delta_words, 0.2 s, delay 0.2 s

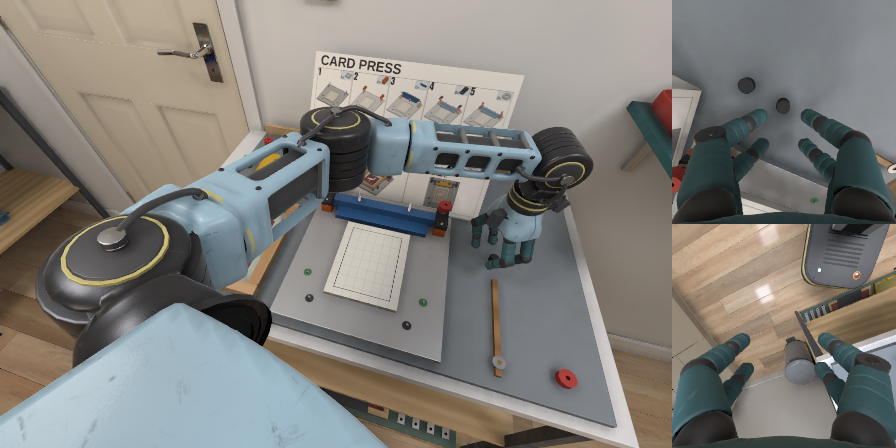R 427 383 -120, -1 100 0, -77 -1 64, 70, tips 19 -43 131, 19 43 131, -19 43 131, -19 -43 131. L 302 482 335, 0 100 0, 23 0 -97, 34, tips 19 25 131, 19 -25 131, -19 -25 131, -19 25 131. Base. Head 47 50. Camera 535, 0 77 64, 100 0 0

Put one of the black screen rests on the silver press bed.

R right 0 close 1t500500500i500500500m500500500r500500500 L down 7 tipaway 0 close 1t500500500i500500500m500500500r500500500 B500500500
